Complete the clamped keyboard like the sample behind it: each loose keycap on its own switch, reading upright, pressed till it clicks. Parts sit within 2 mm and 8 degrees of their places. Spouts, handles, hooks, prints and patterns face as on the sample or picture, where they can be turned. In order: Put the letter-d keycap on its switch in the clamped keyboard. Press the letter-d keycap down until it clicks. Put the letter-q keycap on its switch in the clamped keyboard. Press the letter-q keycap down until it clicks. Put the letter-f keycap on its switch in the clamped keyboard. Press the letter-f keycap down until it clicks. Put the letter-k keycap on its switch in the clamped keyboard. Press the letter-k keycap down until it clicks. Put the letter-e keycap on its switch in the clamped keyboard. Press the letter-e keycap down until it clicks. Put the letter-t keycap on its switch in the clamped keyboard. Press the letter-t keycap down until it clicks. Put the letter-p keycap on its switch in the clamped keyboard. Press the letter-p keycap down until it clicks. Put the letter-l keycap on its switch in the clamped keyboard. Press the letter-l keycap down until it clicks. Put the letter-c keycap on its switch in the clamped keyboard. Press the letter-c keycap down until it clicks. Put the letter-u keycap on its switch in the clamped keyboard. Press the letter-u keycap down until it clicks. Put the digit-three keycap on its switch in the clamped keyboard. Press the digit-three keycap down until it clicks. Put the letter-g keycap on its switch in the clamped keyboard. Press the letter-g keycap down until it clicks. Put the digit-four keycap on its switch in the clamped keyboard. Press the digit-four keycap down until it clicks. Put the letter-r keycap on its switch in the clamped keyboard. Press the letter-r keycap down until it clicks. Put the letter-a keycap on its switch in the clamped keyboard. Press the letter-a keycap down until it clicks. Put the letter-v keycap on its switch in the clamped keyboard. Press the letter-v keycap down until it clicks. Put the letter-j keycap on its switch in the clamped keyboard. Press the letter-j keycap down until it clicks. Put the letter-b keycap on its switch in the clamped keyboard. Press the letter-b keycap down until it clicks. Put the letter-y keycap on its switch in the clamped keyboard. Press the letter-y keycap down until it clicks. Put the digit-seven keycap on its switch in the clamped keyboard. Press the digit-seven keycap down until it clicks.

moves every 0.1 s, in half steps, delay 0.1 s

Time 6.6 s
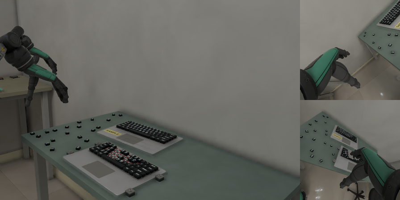C515 R414568486500600500583500556096t515488623i521606624m504606625r487607622l472604602e381561398 L368568608499600500418499443096t515512623i521394624m504394625r487393622l472396602e280568613

hold
Lm500502500
Li498500500m500519499r500511501l500502501
Li496500500m500544485r500542494l502524507
Li495500500m501555462r502563467l506554496
Lm502541456r503551448l507561468
Li498500500m502518469l504537454
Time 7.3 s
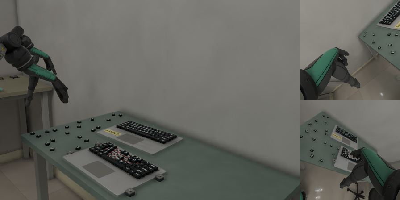C515 R414568486500600500583500556096t515488623i521606624m504606625r487607622l472604602e381561398 L368568608500600500418499443074t515512623i516395624m505452591r489457591l477450598e280568613

Lm501504487l502511463
Lm500501494l500500484
Lm500500495r500499495l501500495
R498494499 L498494499l500500498
R497486497e495484496 L497484497e506498502
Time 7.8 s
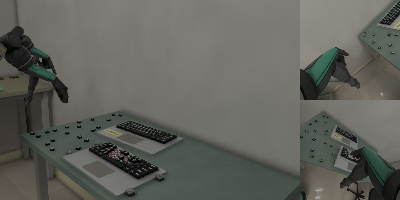C515 R414568486500600500583500556096t515488623i521606624m504606625r487607622l472604602e381561398 L368568608499600500418499443072t515512623i515394624m506456574r490460567l479461560e280568613

R495474496501500498500e490470493 L495472496501500498500e510490503
R495462496e484454491 L495460496e504476499
R496456499e482444492 L496456499e506468495
R498448499e481436494 L498448499e508464494
R498450499e481436494 L500448500502500501500e506460494
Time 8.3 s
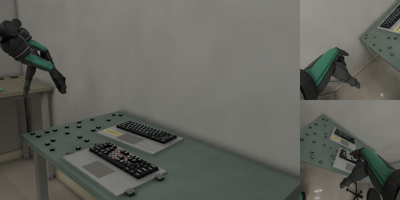C515 R413557485501600500583500556096t515488623i521606624m504606625r487607622l472604602e377548396 L367556608500600500418500443072t515512623i515394624m506456574r490459566l479461560e282561612

R500454500e483440493 L500454500e500460492
R500460500503500499500e485444493 L498460499e498462493
R500460500e486444491 L500460500e496462492
R500458500e485440493 L500458500e494458492
R500458500500500500500e487438496 L500458500e497458491
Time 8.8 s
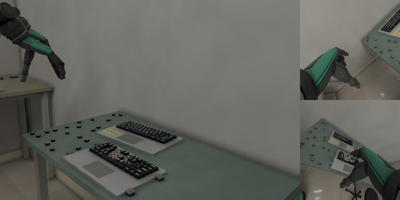C515 R413545485501600501583499556096t515488623i521606624m504606625r487607622l472604602e372531395 L367544608500600501418501443072t515512623i515394624m506456574r490459566l479461560e282550610

R500458500e487440496 L500458500e497458491
R500456500e489442497 L502458501e498460491
R500456500e488442498 L502458501e498460491
R500460500e488444498 L500460500e497462491
R500462500e490446499 L500460500e498464491
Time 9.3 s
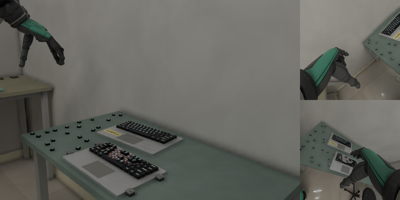C515 R413533485501600501583499556096t515488623i521606624m504606625r487607622l472604602e369515394 L367533608500600501418501443072t515512623i515394624m506456574r490459566l479461560e282538607

R500460500500500500500e492446500 L500460500e500462492
R501460502e492446500 L502460501e498462491
R501462502e492446500 L502462501e500464492
R500460500e492446500 L502462501e500464492
R502458501500500500500e492446500 L501460502e503464490
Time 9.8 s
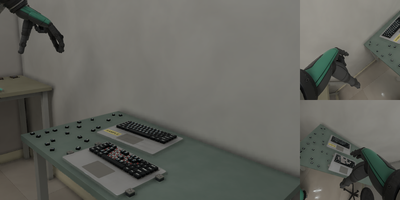C515 R414523485501600500583499556096t515488623i521606624m504606625r487607622l472604602e367501394 L367522608500600501418501443072t515512623i515394624m506456574r490459566l479461560e282528605

R502460501e494448500 L502460501498500499500e505466491
R502462501e494450500 L502462501e505466491
R502464501500500500500e496452501 L501468502e505470491
R501474502499500502500e498456499 L501474502e504476493
R501484502e500470500 L502484501499500502500e506488495
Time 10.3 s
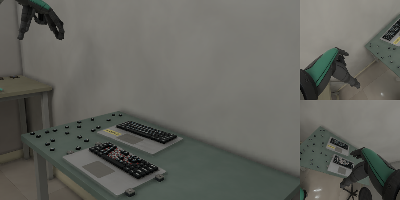C515 R414513485500600500583500556096t515488623i521606624m504606625r487607622l472604602e365487394 L368513608500600500418500443072t515512623i515394624m506456574r490459566l479461560e283520602

Le509500496
L502502501
hold
hold
hold
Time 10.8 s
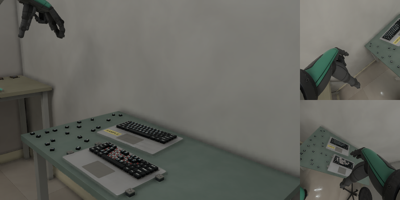C515 R414513486500600500583500556096t515488623i521606624m504606625r487607622l472604602e365486394 L368513609499600499418499443072t515512623i515394624m506456574r490459566l479461560e285520602

hold
L498496499 B501496501
B502489502
B504479504
B507470506
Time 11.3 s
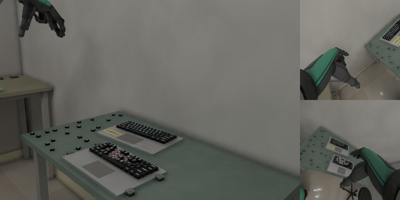C515 R416512484500600500582500557096t515488623i521606624m504606625r487607622l472604602e369485391 L369513607500600499418499442072t515512623i515394624m506456574r490459566l479461560e287520599

B509462508
B510456509
B511449511
B513444512
B514439513
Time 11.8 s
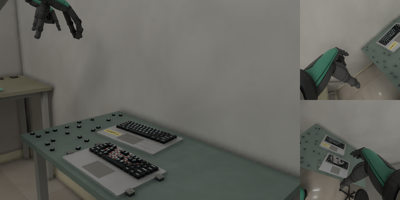C515 R436512471500600500580500560096t515488623i521606624m504606625r487607622l472604602e391485377 L384513592500600499420499440072t515512623i515394624m506456574r490459566l479461560e302520581

B515436513
B515434514
B516433514
B516433514
B515434514
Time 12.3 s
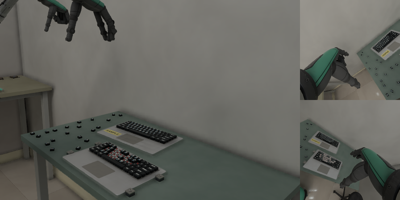C515 R464512454500600500577500564096t515488623i521606624m504606625r487607622l472604602e424485358 L406512572500600500424499435072t515512623i515394624m506456574r490459566l479461560e324520558

B514437514
B513441513
R497498501 B512446511
B511452510
B510458509
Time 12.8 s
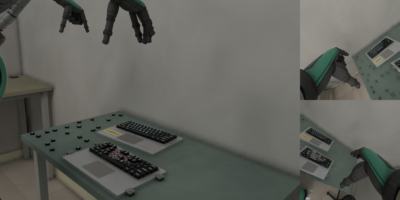C515 R489513440500600500574500567096t515488623i521606624m504606625r487607622l472604602e453485343 L426512556499600500427499432072t515512623i515394624m506456574r490459566l479461560e344520538

B508466507
B506474505
B504483503
B502491502
hold
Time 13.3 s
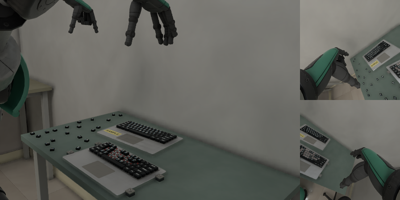C515 R500513435499600500573500569096t515488623i521606624m504606625r487607622l472604602e465485338 L435512550499600500428499431072t515512623i515394624m506456574r490459566l479461560e352520531

hold
hold
hold
hold
E503504
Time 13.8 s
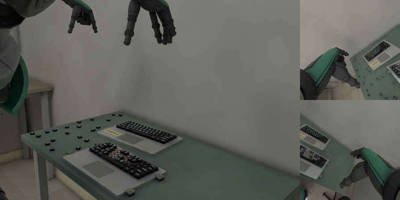C515 R499512436500600500573500569096t515488623i521606624m504606625r487607622l472604602e465485338 L434512550500600499428499431072t515512623i515394624m506456574r490459566l479461560e353520530

E519523
E546554
E575588
E597614
E606625
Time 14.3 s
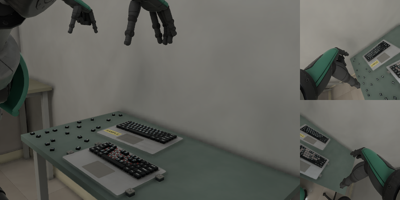C515 R499512436500600500573500569096t515488623i521606624m504606625r487607622l472604602e465485338 L434512550500600499428499431072t515512623i515394624m506456574r490459566l479461560e353520530

E601620
E582597
E552562
hold
hold
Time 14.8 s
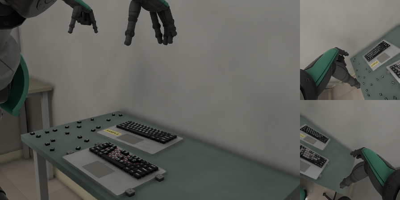C515 R499512436500600500573500569096t515488623i521606624m504606625r487607622l472604602e465485338 L434512550500600499428499431072t515512623i515394624m506456574r490459566l479461560e353520530

hold
hold
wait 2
L493502495500508500500t500498501i500502501
L486508489500520500500t500493501i500507501
L473532482500534500500t500488501i500512501
